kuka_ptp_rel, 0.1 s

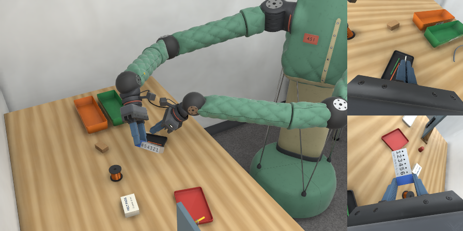R joints 71 52 -60 75 -83 59 -89, 1013 -427 137, 51 51 -69, 79 3 61, 40. L joints 73 -8 -77 64 -112 45 -1, 851 -481 55, 26 -72 -65, -94 -33 0, 2. Torso joints 618. Camera 1706 102 839, -71 -41 -57, -48 88 -3

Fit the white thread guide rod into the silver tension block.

R: GRIP(0.0)
L: PTP_REL {A1 -0.09, A2 0.03, A3 0.20, A4 0.00, A5 0.19, A6 0.03, A7 0.27}
L: GRIP(0.5)
